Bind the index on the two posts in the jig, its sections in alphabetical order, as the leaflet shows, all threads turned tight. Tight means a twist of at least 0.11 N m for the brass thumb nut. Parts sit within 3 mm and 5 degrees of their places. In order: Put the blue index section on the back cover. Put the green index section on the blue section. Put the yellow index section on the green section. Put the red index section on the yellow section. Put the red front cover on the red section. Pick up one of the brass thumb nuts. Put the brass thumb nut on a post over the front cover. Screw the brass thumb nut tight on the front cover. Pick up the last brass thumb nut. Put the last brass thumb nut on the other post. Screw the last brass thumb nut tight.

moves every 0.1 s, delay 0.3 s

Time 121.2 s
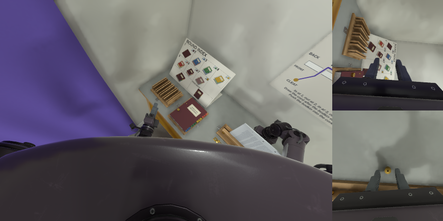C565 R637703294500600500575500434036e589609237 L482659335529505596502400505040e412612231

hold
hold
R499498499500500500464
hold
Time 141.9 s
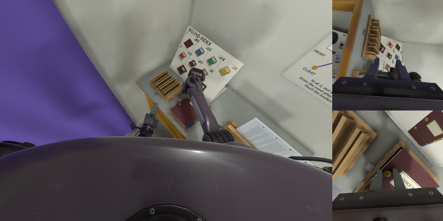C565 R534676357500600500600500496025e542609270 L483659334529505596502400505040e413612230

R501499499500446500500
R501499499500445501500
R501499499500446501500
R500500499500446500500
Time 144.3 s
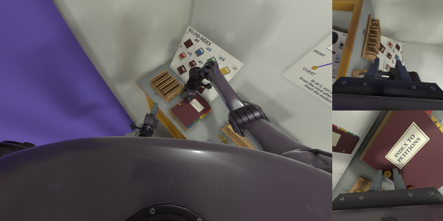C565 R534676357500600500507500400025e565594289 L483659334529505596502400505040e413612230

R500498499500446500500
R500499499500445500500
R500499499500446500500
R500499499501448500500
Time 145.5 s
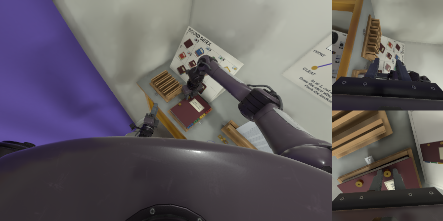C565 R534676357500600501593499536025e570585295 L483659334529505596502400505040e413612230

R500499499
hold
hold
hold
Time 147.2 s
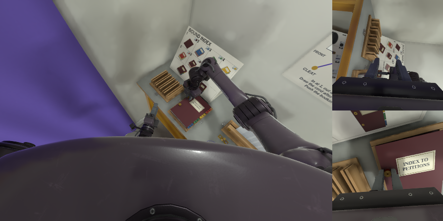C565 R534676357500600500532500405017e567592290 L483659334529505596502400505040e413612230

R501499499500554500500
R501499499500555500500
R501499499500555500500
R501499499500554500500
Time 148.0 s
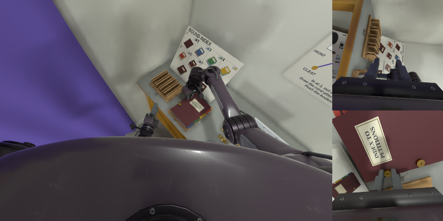C565 R534676357500600500403500477017e559603280 L483659334529505596502400505040e413612230

R500499499500554500500
R500499499500554500500
R500499499500554500500
R500499499500555501500
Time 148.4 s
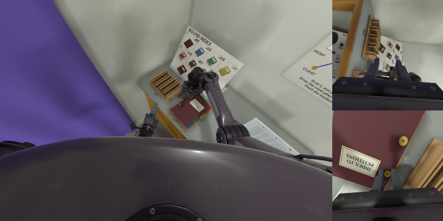C565 R534676357500600500418500558017e554608273 L483659334529505596502400505040e413612230

R500499499500554500500
R500499499500554500500
R500499499500554500500
R500499499500554500500
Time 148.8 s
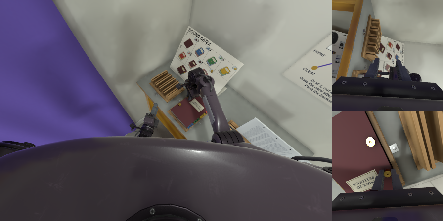C565 R534676357500600500488500599017e550610269 L483659334529505596502400505040e413612231

R500499499500554500500
R500499499500554500500
R500499499500554500500e494498503
R500499499500552500500
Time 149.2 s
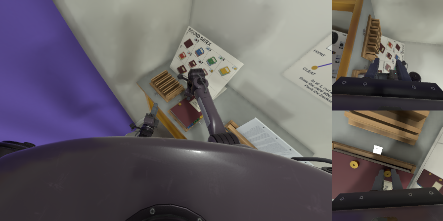C565 R534676357500600500565500576017e546610268 L483659334529505596502400505040e413612231

R501499499500544500500
R501499499500532500510
R501499499500517500508
hold
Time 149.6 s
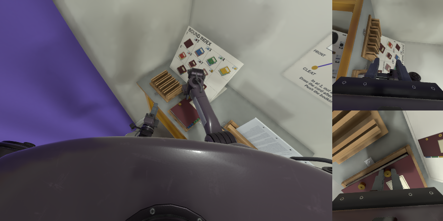C565 R534676357500600500600500509017e543610269 L483659334529505596502400505040e413612230

R501499499500501500500
hold
R500499499
hold
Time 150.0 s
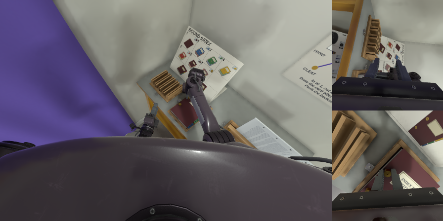C565 R534676357500600500600500493027e542609270 L483659334529505596502400505040e413612230

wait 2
R500499499500488500500
R500499499500474500500
R501500499501461500500
R501499499501452500500
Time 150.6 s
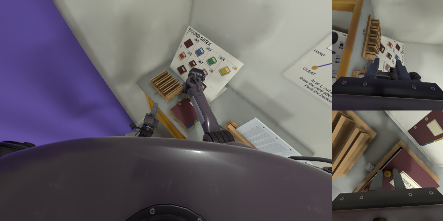C565 R534676357500600500600500496025e543609270 L483659334529505596502400505040e413612230

R501499499500449500500
R500499499500448500500
R501500499500448500500
R500500499500448501500
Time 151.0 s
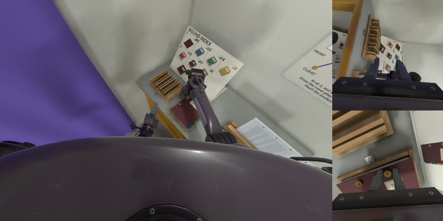C565 R534676357500600500583499556025e546610268 L483659334529505596502400505040e413612230

R500499499500448501500
R501499499500448500500
R501499499500448500500
R500499499500448500500
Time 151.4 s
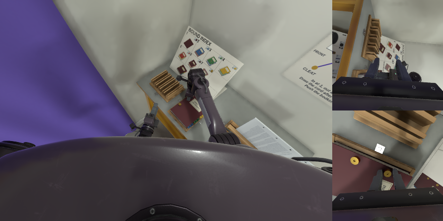C565 R534676357500600500518500598025e548611268 L483659334529505596502400505040e413612230

R500499499500448500500e508494512
R500499499500448500500
R500499499499448501500
R500499499499448501500
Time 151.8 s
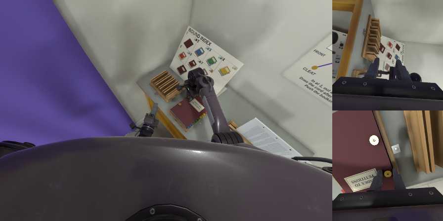C565 R534676357500600501441500581025e552609271 L483659334529505596502400505040e413612231

R501499499500449500500
R500499499500449500500
R500499499500448500500
R500499499500448500500
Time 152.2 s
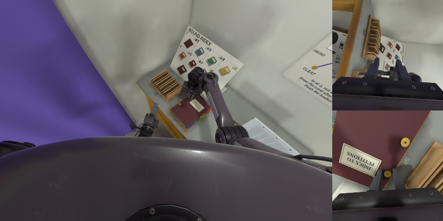C565 R534676357500600500401500514025e556606276 L483659334529505596502400505040e413612230

R501499499500448500500
R500499499500448500500
R500499499500448500500
R500499499499448500500
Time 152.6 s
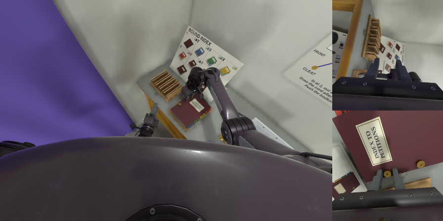C565 R534676357500600500421500439025e561601282 L483659334529505596502400505040e413612230

R501499499499448500500
R500499499500448501500
R500499499500448500500
R500498499500448500500
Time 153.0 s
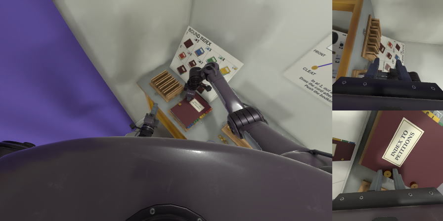C565 R534676357500600500489500401025e564595288 L483659334529505596502400505040e413612230

R500498499500448500500
R500499499500448500500
R500499499500448501500
R500499499500450501500
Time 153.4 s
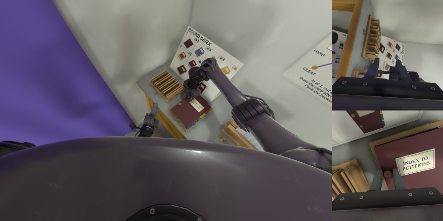C565 R534676357500600499564499423025e567591291 L483659334529505596502400505040e413612230

R500499499501458500500
R500499499501469500500
R500499499500483500500
hold
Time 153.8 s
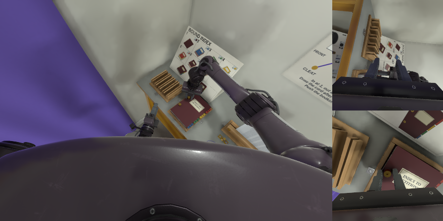C565 R534676357500600500599500488025e569587294 L483659334529505596502400505040e413612230

hold
R500499498500500500475
hold
hold
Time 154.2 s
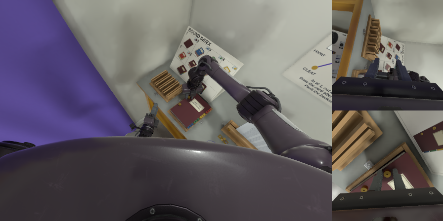C565 R534676357500600500599500510025e569586294 L483659334529505596502400505040e413612230

hold
R500499499
hold
hold
hold
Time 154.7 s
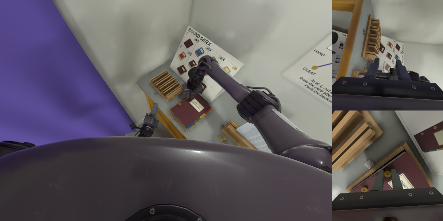C565 R534676357500600500599500511017e569586294 L483659334529505596502400505040e413612230

R501499499500513500500
R501499499500527500500
R500499499500539500500
R500499499500549500500
R501499499500553500500
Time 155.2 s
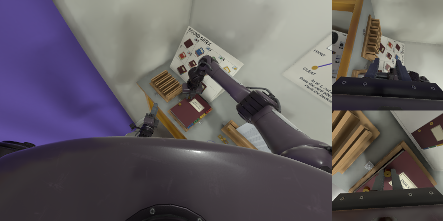C565 R534676357500600500600500491017e569587294 L483659334529505596502400505040e413612230

R501499499500554500500
R501499499500554500500
R501499499500554500500
R501499499500554500500
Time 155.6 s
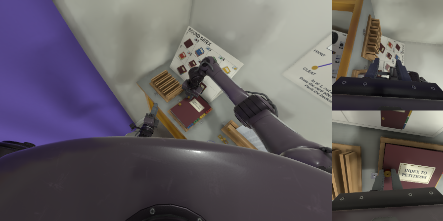C565 R534676357500600500564500423017e567591291 L483659334529505596502400505040e413612230

R501499499500554500500
R500499499500554500500
R500499499500554500500
R500499499500554500500
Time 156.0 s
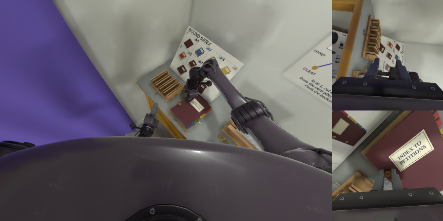C565 R534676357500600500498500400017e566594289 L483659334529505596502400505040e413612230

R500499499500554500500
R501499499500554500500
R501499499500554500500
R500499499500554500500
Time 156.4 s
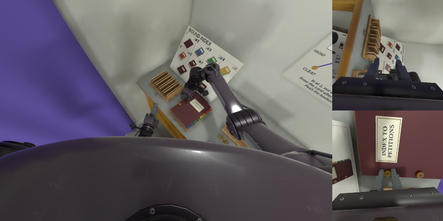C565 R534676357500600500418500442017e561600283 L483659334529505596502400505040e413612230

R500499499500553500500
R500499499500553500500
R500499499500554500500
R500499499500554500500
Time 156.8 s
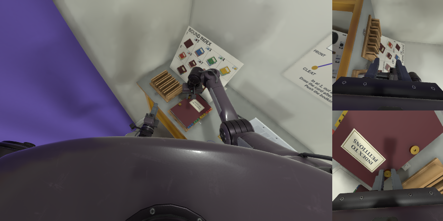C565 R534676357500600500402500521017e556606277 L483659334529505596502400505040e413612230

R500499499500553500500
R501499499500553500500
R500499499500554500500
R500499499501554500500
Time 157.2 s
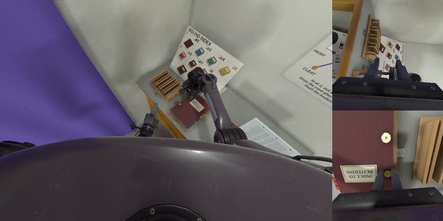C565 R534676357500600500449500586017e552609271 L483659334529505596502400505040e413612230

R500499499501553500500
R500499499500553500500
R500499499500554500500
R500499499501554500500
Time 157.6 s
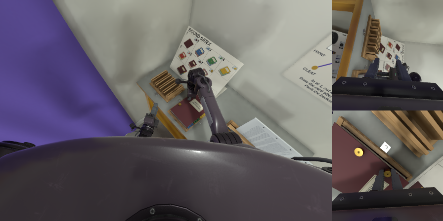C565 R534676357500600500529500596017e548611268 L483659334529505596502400505040e413612230

R500499499501552500500
R501499499500544500500
R501499499500532500500
R500499500500517500500
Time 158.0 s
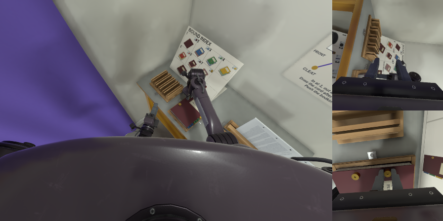C565 R534676357500600501589500545017e545610268 L483659334529505596502400505040e413612230

hold
R501499499500501500500
hold
R501499499500500500520
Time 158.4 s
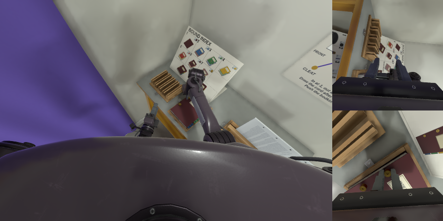C565 R534676357500600500599500516016e543609270 L483659334529505596502400505040e413612231

hold
hold
hold
hold
hold
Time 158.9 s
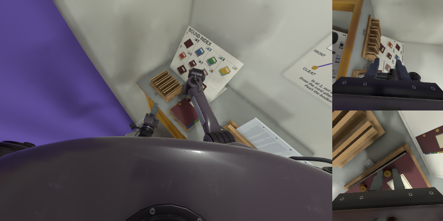C565 R534676357500600500599500516030e543609269 L483659334529505596502400505040e413612230

R500498499
R500492499
R500483499501500500524
R502473497503500499500
R503466494506500498500
R503469490511500496500
